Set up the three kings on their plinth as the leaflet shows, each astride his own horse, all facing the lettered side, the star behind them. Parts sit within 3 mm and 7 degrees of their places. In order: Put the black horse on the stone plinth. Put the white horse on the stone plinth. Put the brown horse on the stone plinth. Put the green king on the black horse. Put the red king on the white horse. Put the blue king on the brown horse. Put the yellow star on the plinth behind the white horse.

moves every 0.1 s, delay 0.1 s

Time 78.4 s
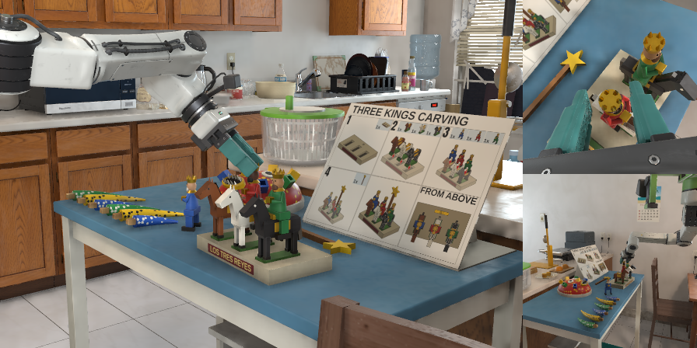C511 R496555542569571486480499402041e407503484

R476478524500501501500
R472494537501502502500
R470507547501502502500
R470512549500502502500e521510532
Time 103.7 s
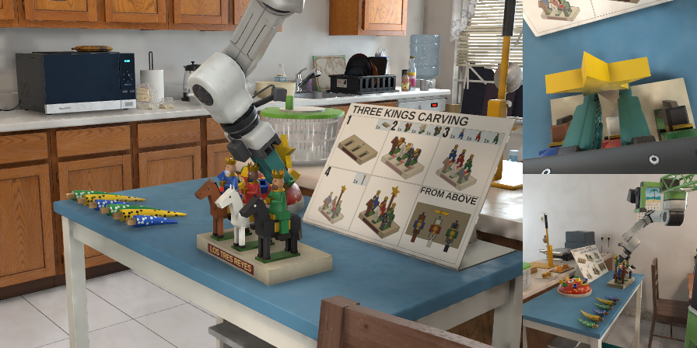C511 R508563551549581533556500417017e504466470

hold
hold
hold
hold
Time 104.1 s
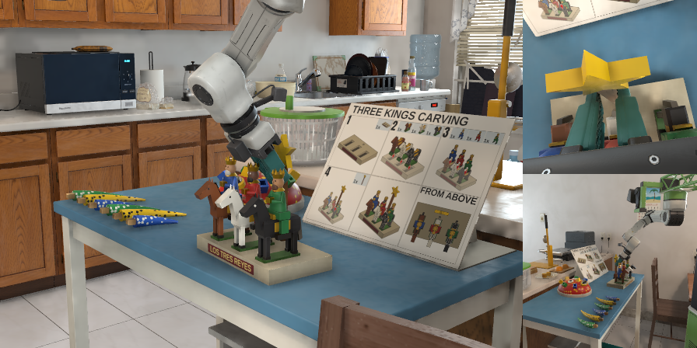C511 R508563551549581533556500417017e504466470

hold
hold
hold
hold
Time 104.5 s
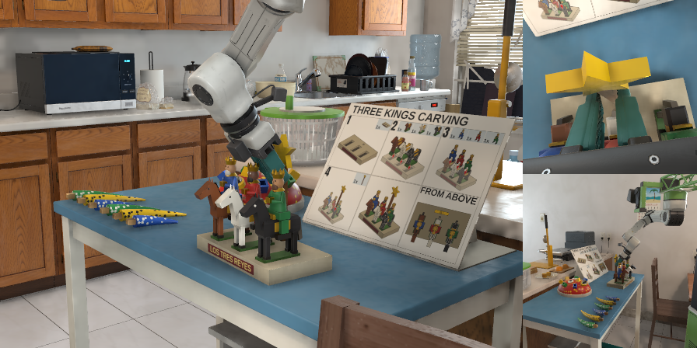C511 R508563551549581533556500417017e504466470

R500500500500500500540
hold
hold
hold
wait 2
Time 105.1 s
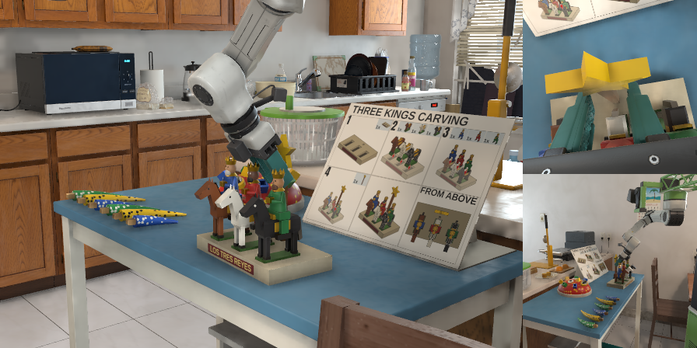C511 R508564551549581533556500417041e504466470

hold
hold
R496495498
R491487494
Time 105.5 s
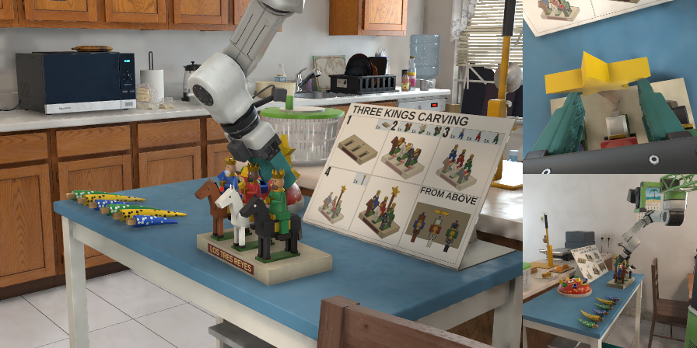C511 R508563551549581533556500417057e504466470

R486477490500500500536e496479493
R483467488e494469493
R490461493
R504458501
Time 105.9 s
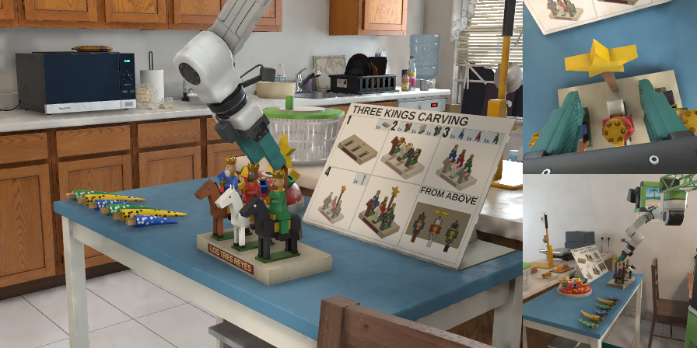C511 R502550547549581533556500417069e501454466

R509460504
R501465501e488480487
R491475496e490501478
R487486493e493509480
